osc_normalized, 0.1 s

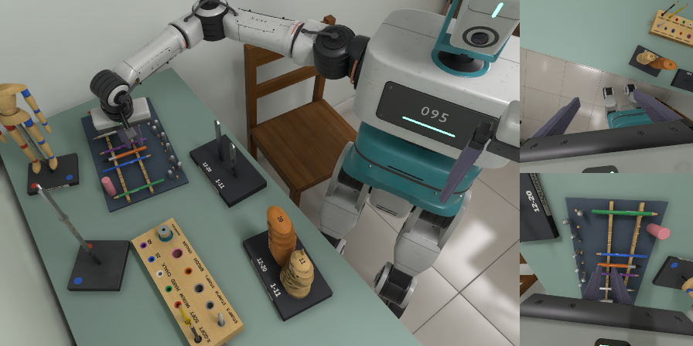R 318 -675 79, -18 -22 -96, 78 -63 0, 21. L 350 128 417, 0 0 -100, 0 -100 0, 128. Base. Camera 761 -12 884, -52 -31 -80, -51 86 0

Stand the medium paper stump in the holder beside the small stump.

[-0.110, -0.076, -0.003, -0.085, 0.075, -0.001, 0.68, 0.000, 0.000, 0.000, 0.000, 0.000, 0.000, -1.00, 0.000, 0.000, 0.000]
